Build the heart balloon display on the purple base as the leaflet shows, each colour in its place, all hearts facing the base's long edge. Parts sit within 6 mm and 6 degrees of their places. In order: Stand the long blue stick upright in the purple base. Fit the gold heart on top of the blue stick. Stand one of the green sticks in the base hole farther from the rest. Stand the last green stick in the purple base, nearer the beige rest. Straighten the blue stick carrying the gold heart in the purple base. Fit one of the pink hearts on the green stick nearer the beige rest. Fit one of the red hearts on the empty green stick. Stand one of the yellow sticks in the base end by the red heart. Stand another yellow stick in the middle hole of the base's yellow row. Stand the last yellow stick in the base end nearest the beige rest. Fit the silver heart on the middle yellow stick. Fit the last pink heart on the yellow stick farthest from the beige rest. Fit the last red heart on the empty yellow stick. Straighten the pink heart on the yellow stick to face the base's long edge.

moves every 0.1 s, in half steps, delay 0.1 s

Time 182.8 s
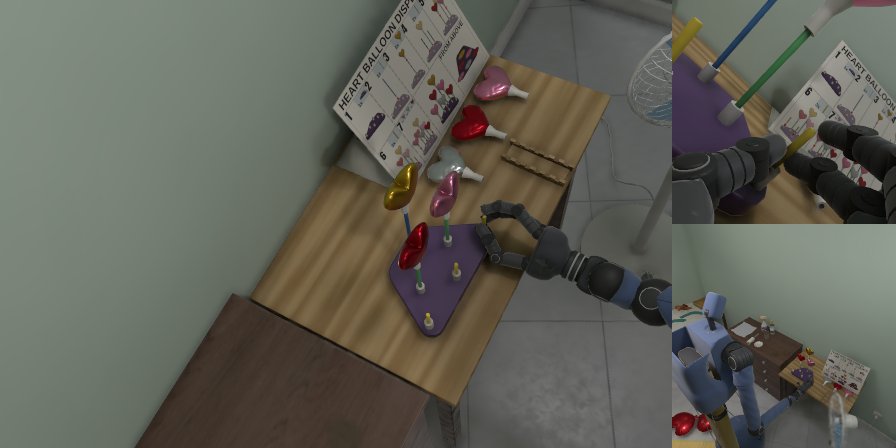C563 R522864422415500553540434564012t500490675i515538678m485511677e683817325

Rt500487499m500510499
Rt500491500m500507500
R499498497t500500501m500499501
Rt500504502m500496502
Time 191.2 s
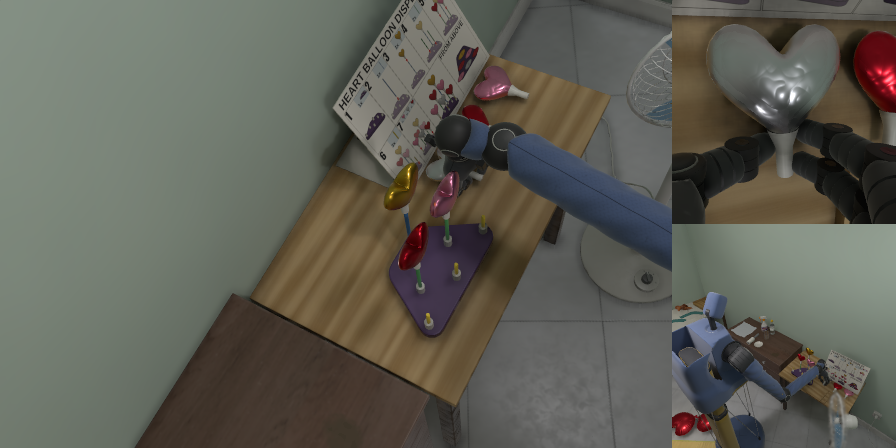C563 R517868458510597524559475577013t500482675i515518678m485517677e616808363

R558456472518502525500t500523490i500481492m500484493e593534460
R582476467521504528500t500525488i500479491m500481492e622534453
R587482465520504530500t500526488i500478491
R583490458520504530500t500526487m500481492
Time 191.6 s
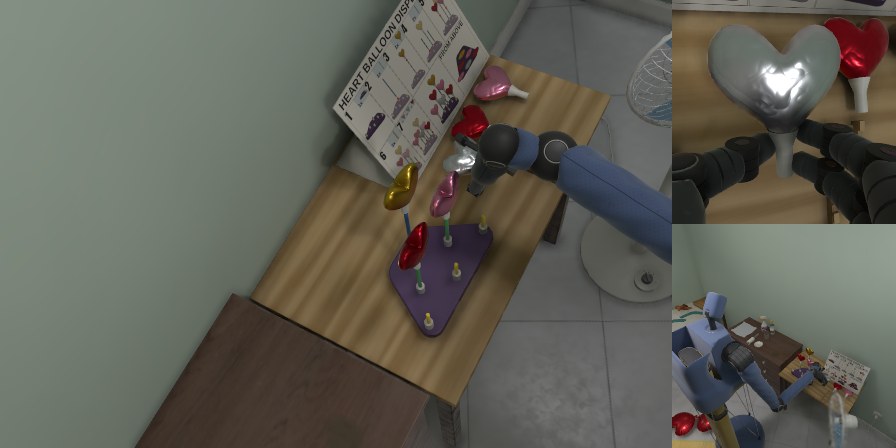C563 R531861452492593537565477573013t500482675i515518678m485516677e641816351

R569488453520504530500
R554488444520504533500
R538488434522502534500e656472494
R522488427521502535500e646460509
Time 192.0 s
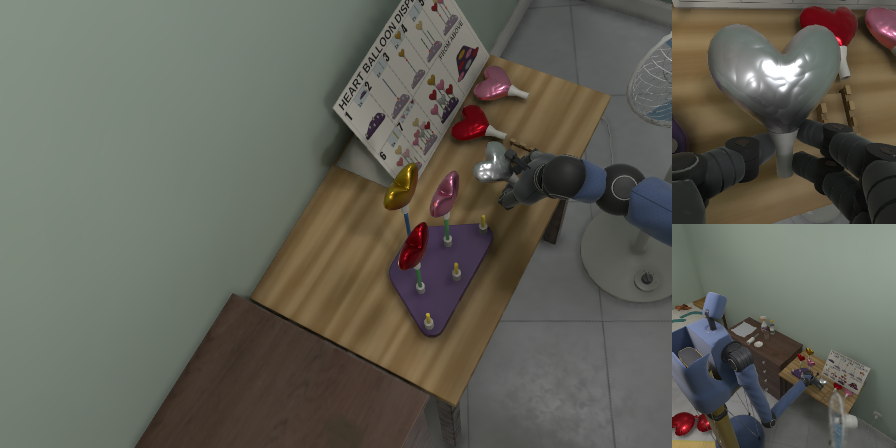C563 R541858441473583549571482568013t500482675i515518678m485517677e674814345

R506488422518502536500e617462506
R490488415517502538500
R476490407517502538500
R464488403517502538500
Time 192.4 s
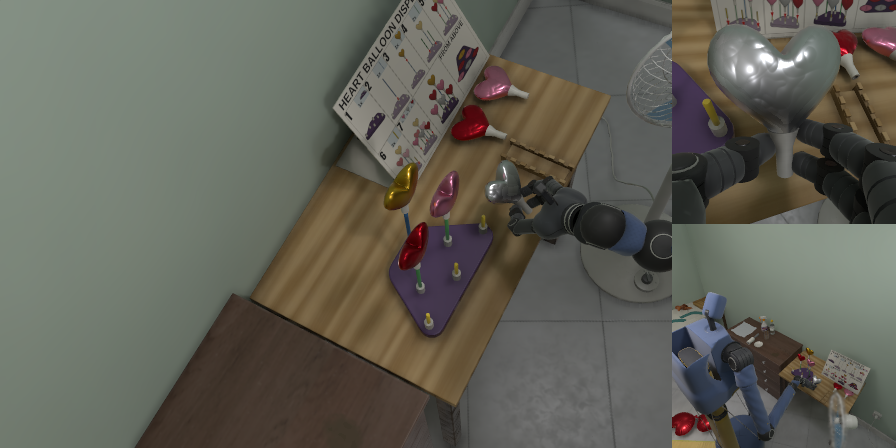C563 R540855425455568558575494565013t500482675i515518678m485517677e693809344

R455488402519502539500e501520431
R450486403520502537500e487524427
R447486409520502537500e476526426
R440484416523500536500e467526430
